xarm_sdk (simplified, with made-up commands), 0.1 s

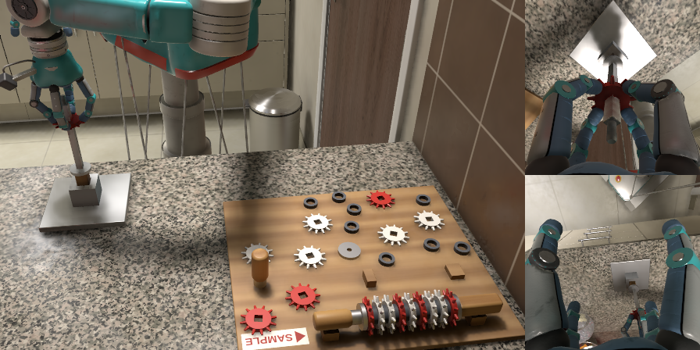R 350 60 1178, 0 0 -100, 0 100 0, 126, tips 0 -73 123, 72 0 123, 0 72 123, -72 0 123. L 448 271 1081, -2 1 -100, 78 -62 -2, 35, tips 0 24 122, 24 0 122, 0 -24 123, -24 0 123. Base. Camera 801 1115 1568, -57 -57 -59, -70 71 0
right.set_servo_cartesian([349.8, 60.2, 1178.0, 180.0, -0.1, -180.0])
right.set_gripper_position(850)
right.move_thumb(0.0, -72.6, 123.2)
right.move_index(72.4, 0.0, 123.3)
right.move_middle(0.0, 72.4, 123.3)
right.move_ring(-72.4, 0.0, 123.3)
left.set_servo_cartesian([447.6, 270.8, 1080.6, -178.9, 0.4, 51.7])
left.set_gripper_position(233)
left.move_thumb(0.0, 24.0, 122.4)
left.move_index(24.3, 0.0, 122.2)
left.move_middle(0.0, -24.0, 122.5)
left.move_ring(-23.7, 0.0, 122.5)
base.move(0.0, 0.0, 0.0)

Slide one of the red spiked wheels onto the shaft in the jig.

right.set_servo_cartesian([349.5, 60.3, 1178.0, 180.0, -0.1, -180.0])
left.set_servo_cartesian([447.2, 270.8, 1062.2, -178.9, 0.4, 51.7])
left.set_gripper_position(142)
left.move_thumb(0.0, 25.0, 122.4)
left.move_index(23.3, 0.0, 122.2)
left.move_middle(0.0, -23.0, 122.5)
left.move_ring(-22.7, 0.0, 122.5)
base.move(0.1, 0.0, 0.0)
